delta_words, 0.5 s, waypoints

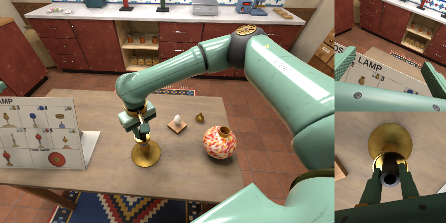R -94 458 316, 0 100 0, -80 0 -60, 27. L -524 260 318, -28 25 93, 96 -1 29, 110. Base. Camera 618, 0 73 68, 100 0 0

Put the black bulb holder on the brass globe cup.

R right 1 down 3 near 1 cw 63 close 10 L right 0 B500500500
